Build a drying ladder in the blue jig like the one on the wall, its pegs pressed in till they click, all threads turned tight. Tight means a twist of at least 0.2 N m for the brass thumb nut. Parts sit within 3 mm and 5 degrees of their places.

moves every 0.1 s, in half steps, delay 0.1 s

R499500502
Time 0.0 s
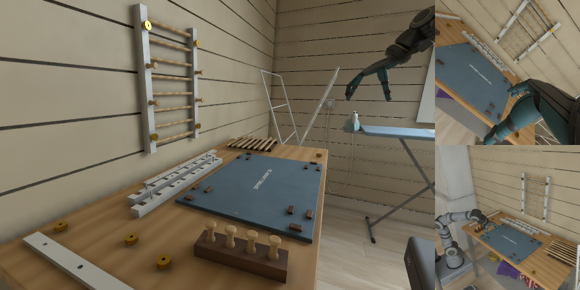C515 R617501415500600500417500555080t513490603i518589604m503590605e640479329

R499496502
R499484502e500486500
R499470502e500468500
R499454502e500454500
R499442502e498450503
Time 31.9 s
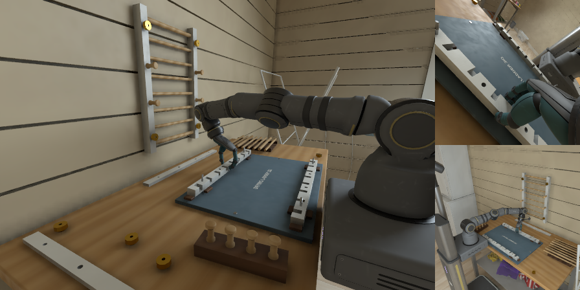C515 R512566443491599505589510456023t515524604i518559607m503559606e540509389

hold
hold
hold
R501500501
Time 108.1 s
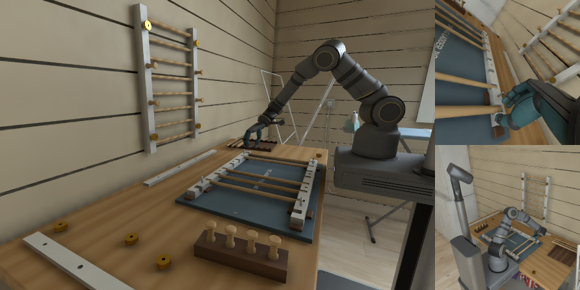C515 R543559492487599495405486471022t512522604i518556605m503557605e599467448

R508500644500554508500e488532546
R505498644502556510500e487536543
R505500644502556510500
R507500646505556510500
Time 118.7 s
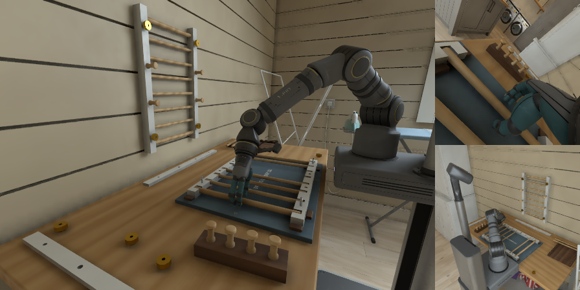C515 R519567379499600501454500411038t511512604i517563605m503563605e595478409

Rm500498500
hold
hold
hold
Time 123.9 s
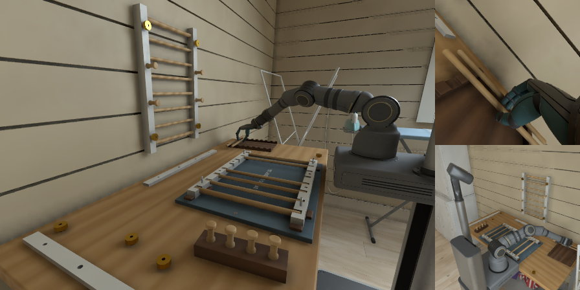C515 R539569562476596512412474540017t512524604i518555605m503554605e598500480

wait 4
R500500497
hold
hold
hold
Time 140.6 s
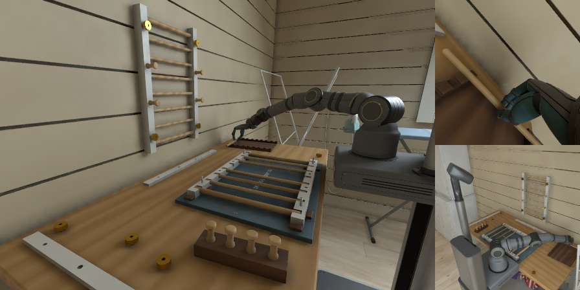C515 R532569565477597511413474541007t513529605i518549606m503549605e613507493

R501468490
R503452476
R509440446500496500500
R512440413499490499500
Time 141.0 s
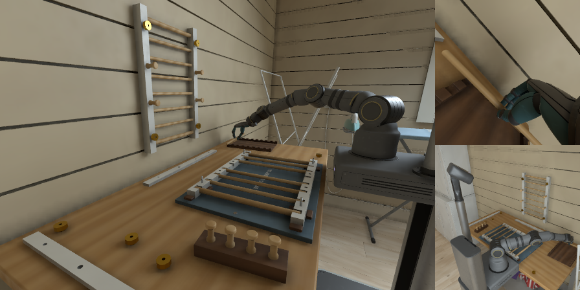C515 R532564563477597511413474541007t513529605i518549606m503549605e615501493

R516452383498476496500
R516468368497464494500
R516484359497452492500
R516492359497444492500
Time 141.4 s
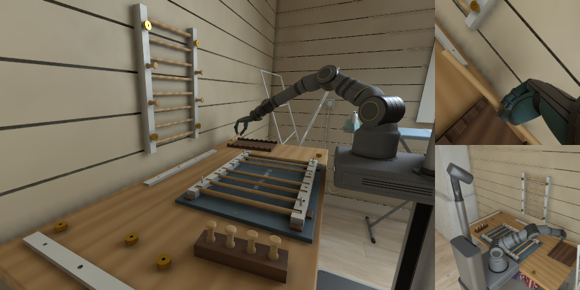C515 R535555545477597508408476530007t513529605i518549606m503549605e624482490

R515496358498442490500
R516498359498440490500
R515498358498440490500
R516500359500440489500
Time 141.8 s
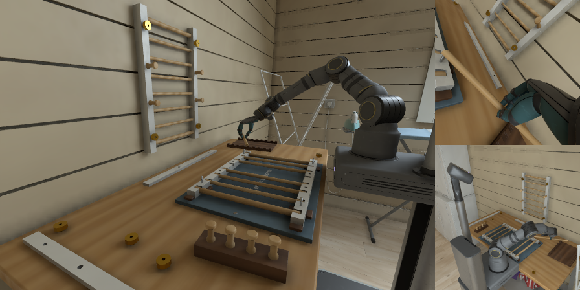C515 R538554518481598501402481497007t513529605i518549606m503549605e631475487

R516500359501442490500e493472475
R516500359501442490500
R515498358503442491500
R515498358504442490500
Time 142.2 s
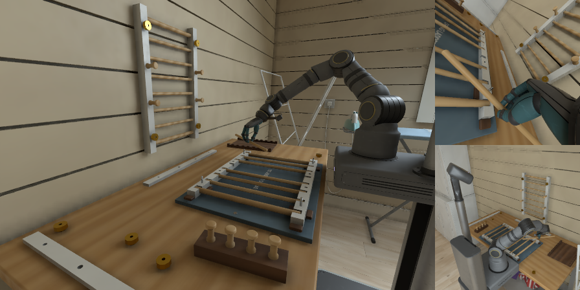C515 R542554489489599496410489457007t513529604i518549606m503549605e631468481

R515498358505442491500
R515500358505442491500
R516502359505444491500
R516506359505446494500
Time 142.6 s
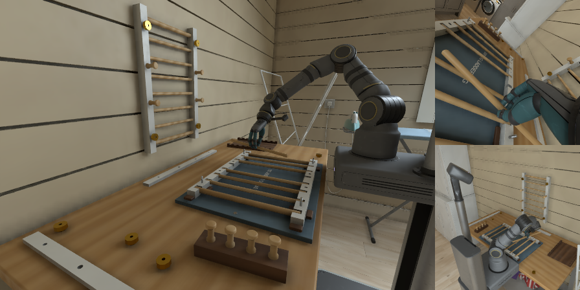C515 R544554466495600497429495430007t513529604i518549606m503549605e628466477

R516512362504458496500
R515522369503470497500
R512530402
R508534439
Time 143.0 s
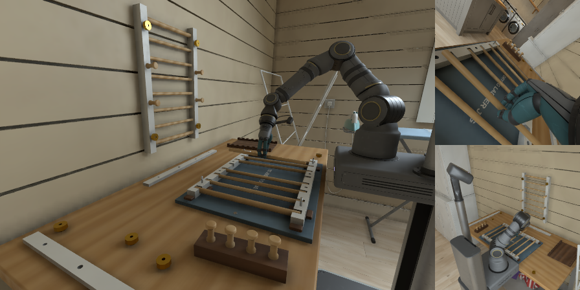C515 R547556440499600500451500413007t513529604i518549606m503549605e621464472

R503524473
R503510491500500500500
R500500500
hold
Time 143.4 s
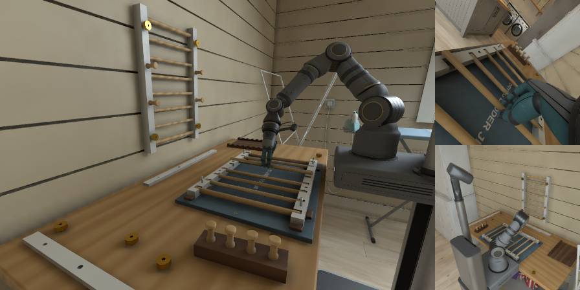C515 R548561432500600500453500412007t513529604i518549606m503549605e618465471

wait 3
R499500501
R496502502499500499500
R494502503497500497500
R493502504
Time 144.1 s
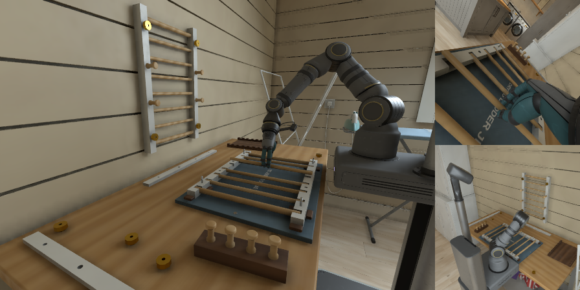C515 R548561432500600500453500412007t513529604i518549606m503549605e617465471

R494504503497500497500
R500506500497500494500
R503508500497500494500
R503508500498500496500
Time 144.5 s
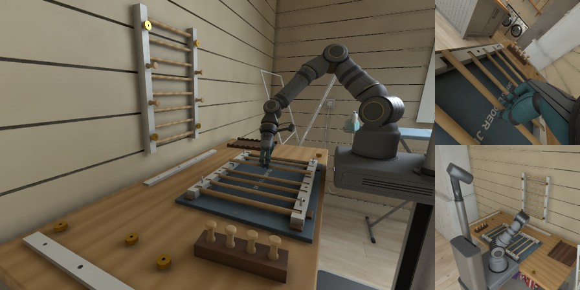C515 R547562432502600498453499412007t513529604i518549606m503549605e616467472

R500510500
R499510501499500499500
R497510503
R496506504499500499500
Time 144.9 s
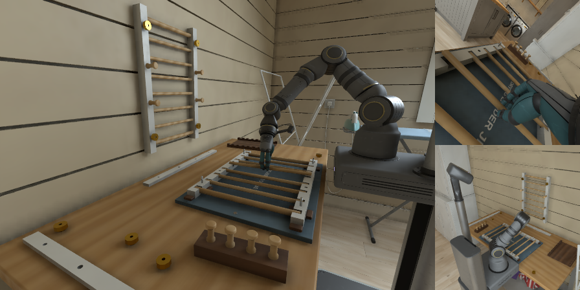C515 R548564432504600497453500412007t513529604i518549606m503549605e614468472

R494504503
R496506502501500501500
R500508500503500506500
R501510501
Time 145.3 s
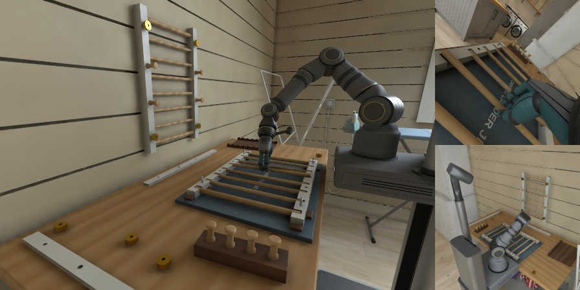C515 R547565432505600497453499412007t513530604i518549606m503549605e613469473

R501508501503500506500
hold
hold
hold
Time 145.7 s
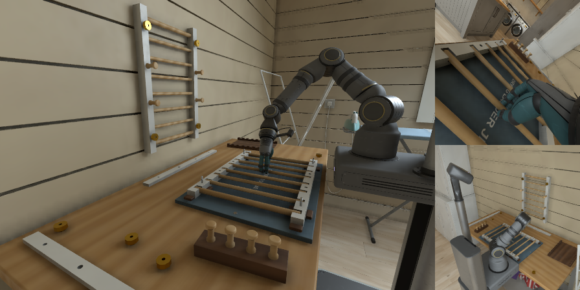C515 R547567432501600499453500412007t513530604i518549606m503549605e614470473

Rt498491500i500509500m500508500
Rt497484498i500511499m500514499
Rt498484498i499511499m500513498
Rt498490499i500507500m500506500
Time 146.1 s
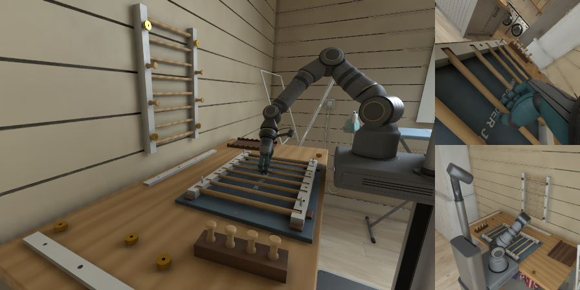C515 R547567432501600499453500412024t511521604i518556605m503558605e614470473

Rt500502501i500500501m500498501
Rt500506501i500497500m500495501
Rt501507501
hold
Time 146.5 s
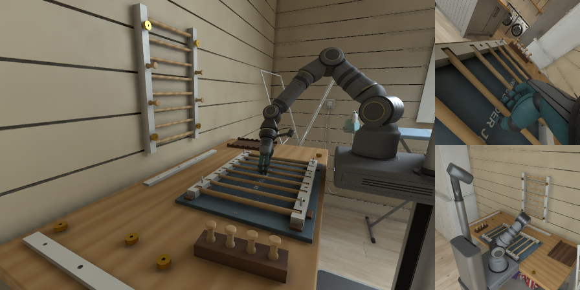C515 R547567432501600499453500412027t510519604i517558605m503558605e614470473

hold
hold
hold
R501482501
R501466501
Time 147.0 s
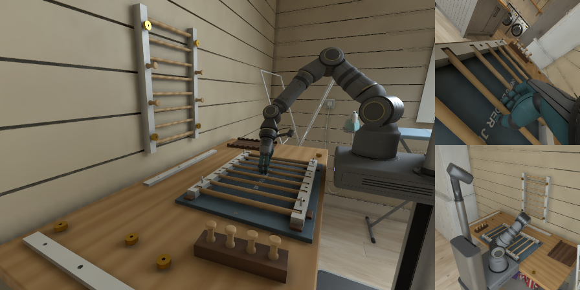C515 R547567432501600499453500412022t511522604i517557605m503557605e614470473

R501454501
R499454501
R499468501
hold
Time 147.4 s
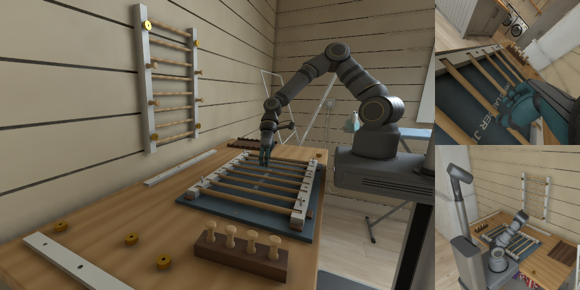C515 R547559432501600499453500412022t511522604i517557605m503557605e617466471

hold
hold
B500501500
B500508500
B500522500
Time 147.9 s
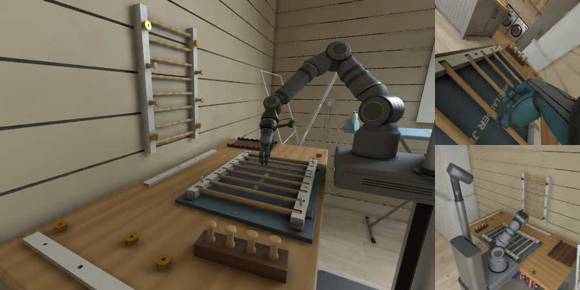C515 R547558432501600499453500412022t511522604i517557605m503557605e618465470

B500537501
B500550501
B500558501
B500560501
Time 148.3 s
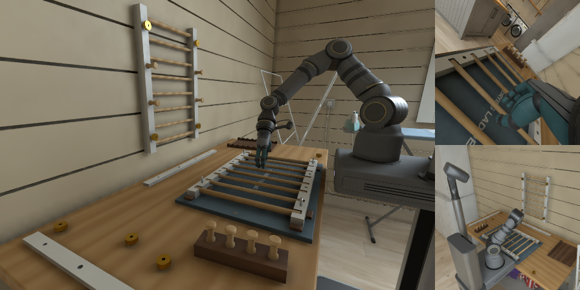C515 R541558420501600499453499412022t511522604i517557605m503557605e611465458

B500557501
B500549501
B501538500
B501523500
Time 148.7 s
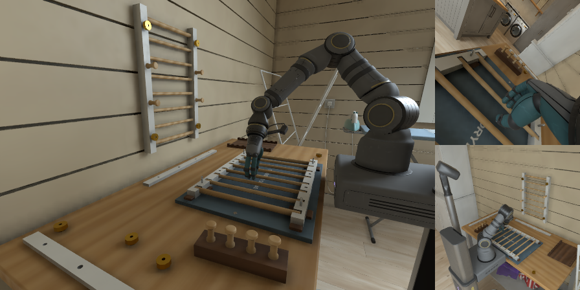C515 R529558399501600499454500411022t511522604i517557605m503557605e600465437

B502509500
B509500500
B516498500
B516499500
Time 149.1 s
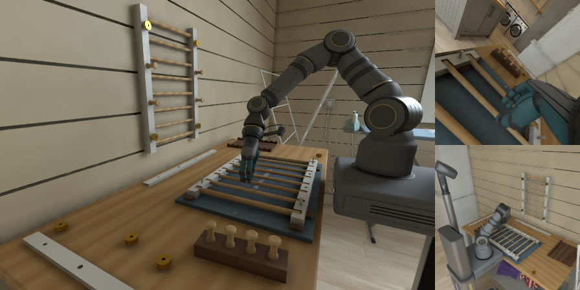C515 R526558394501600499454500411022t511522604i517557605m503557605e596465433

hold
hold
hold
hold
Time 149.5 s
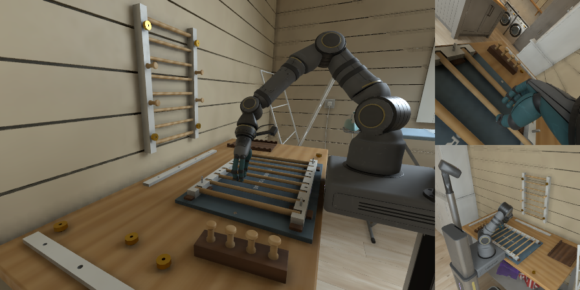C515 R521558397501600499454500411022t511522604i517557605m503557605e592465435

hold
hold
hold
R488500519500502500500t502494500i500505500m501505500
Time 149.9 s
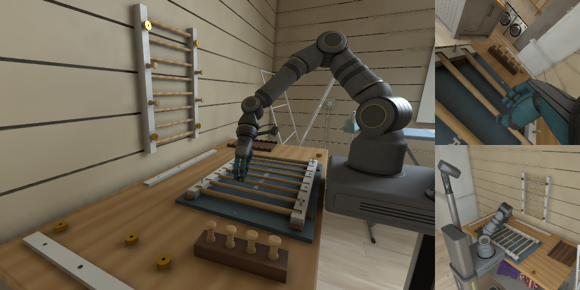C515 R522558397501600499454500411022t511522604i517557605m503557605e592465435

R473500540500510500500t502490500i500509500m501509500
R450500571500532500500
R434500594500556500500
R423498611501576501500t500498500
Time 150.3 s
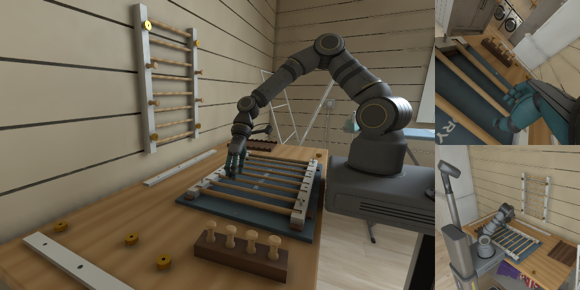C515 R514558408501600499439500421040t513513604i517566605m504566605e591467436

R417498617501586501500
R416498619501590501500
R416500619501592501500
R418500620503592500500
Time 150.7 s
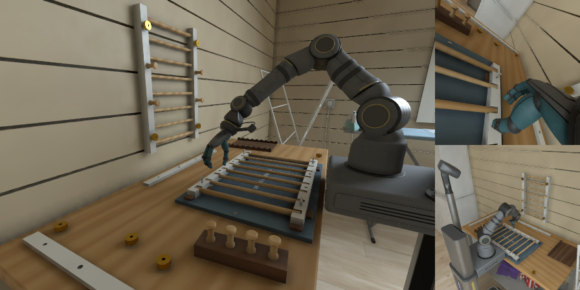C515 R501558426501600498409500458041t513512604i517566605m504566605e588467435

R416500619503592500500
R416502619503592500500
R416504619504590501500
R416512616504576501500
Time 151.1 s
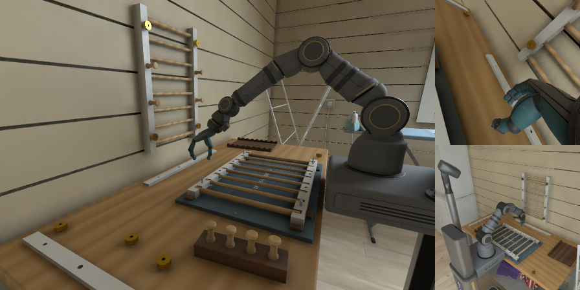C515 R486559448501600498401502516041t513512604i517566605m504566605e577471426

R421520607503556503500
R442534580503532503500
R463538551
R484528523
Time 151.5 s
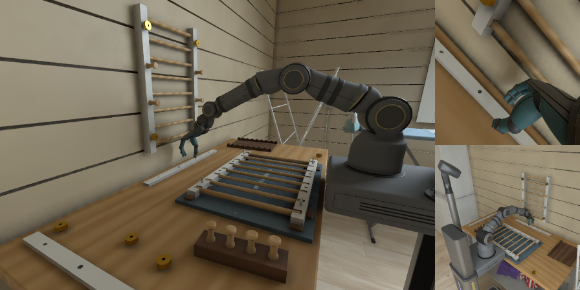C515 R473563466500600499411501546041t513512604i517566605m504566605e563488421

R495514509
hold
hold
hold
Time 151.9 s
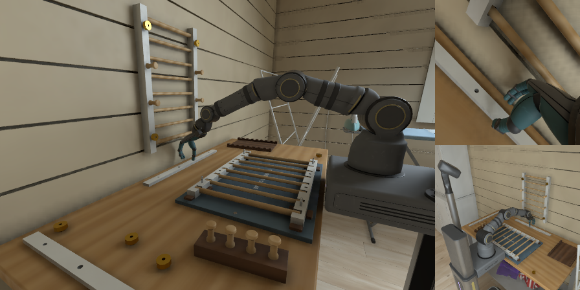C515 R471566468500600500412500547041t513512604i517566605m504566605e561493423

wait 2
R499508501
R499516501
R499524501
R500524500
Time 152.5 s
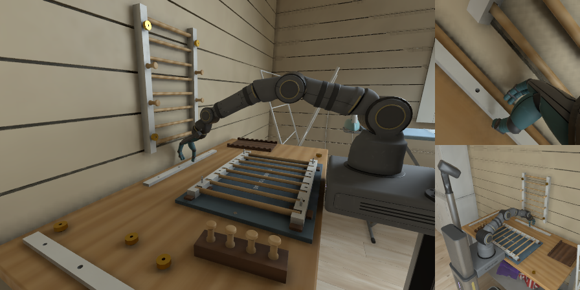C515 R471568468500600500412500547041t513512604i517566605m504566605e561494423

R501520501
R501512501
R501506501
hold
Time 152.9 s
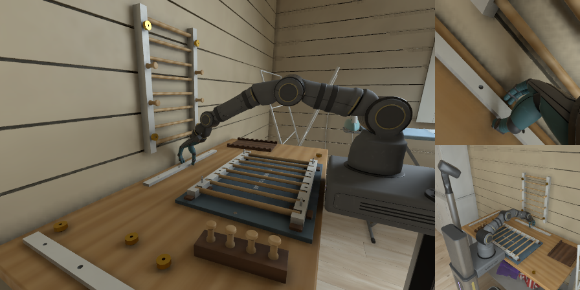C515 R471572468500600500412500547041t513512604i517566605m504566605e560497423

hold
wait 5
Rt501512500i500488500m500489500
hold
hold
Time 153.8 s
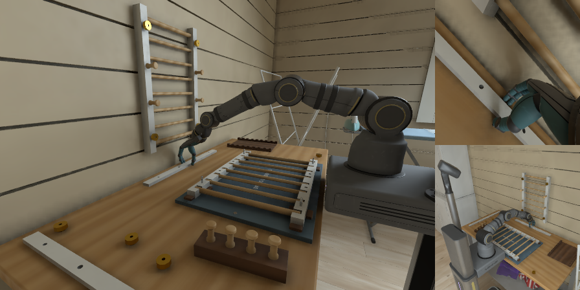C515 R471572468500600500412500547031t513517604i517561605m504561605e560497423

Rt501506500
Rt501509500i501494500m499496500
Rt501510499i501492499m499494500
Ri500489498m499493499
Ri499488497m500492498
